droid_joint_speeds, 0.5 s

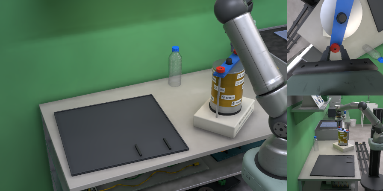R joints 59 38 -68 93 36 75 173, -91 -502 1019, 0 0 -100, 81 -58 0, 32. Torso joints 467. Camera 820 860 1761, -30 -81 -51, -93 36 -2

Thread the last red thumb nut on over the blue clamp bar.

[0.00, 0.00, 0.00, 0.00, 0.00, 0.00, 0.00, 0.57, 0.000]
